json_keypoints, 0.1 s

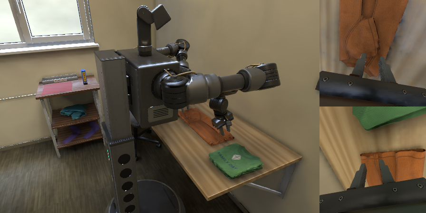R 469 -134 66, 37 0 -93, -93 0 -37, 32. L 395 187 72, 31 0 -95, -95 0 -31, 32. Base. Camera -261 -863 723, 36 82 -45, 91 -41 -1
{"right": {"points": [424.2, -134.4, 177.5, 493.1, -134.3, 75.9, 445.0, -134.4, 56.5]}, "left": {"points": [358.6, 187.6, 185.8, 370.9, 187.4, 63.7, 420.1, 187.5, 79.5]}, "base": [0.0, 0.0, 0.000]}

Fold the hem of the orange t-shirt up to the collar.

{"right": {"points": [423.3, -135.0, 202.3, 492.2, -134.6, 100.7, 444.1, -134.7, 81.3]}, "left": {"points": [358.7, 187.6, 210.1, 371.0, 187.5, 87.9, 420.3, 187.6, 103.9]}}
